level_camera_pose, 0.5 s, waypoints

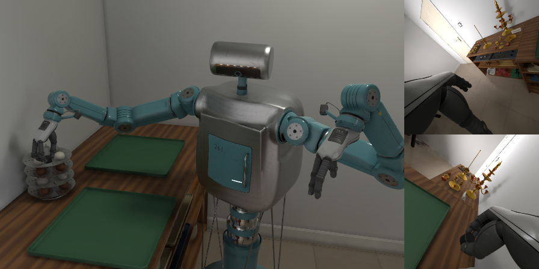R -561 610 1225, 0 100 0, -43 0 -90, 21, tips 15 27 124, 21 63 125, 3 64 125. L 307 439 778, 0 100 0, 65 0 76, 96, tips 15 12 123, 21 -106 124, 4 -106 125. Base. Camera 841, 1 38 92, 100 -2 0
R360652556500600500457500410021t500500500i500500500m500500500 L577610445500600500565500576096t500500500i500500500m500500500 B500500500

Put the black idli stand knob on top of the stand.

R348646582500600499458499409007t502527491i499483494m501491496 L577610444
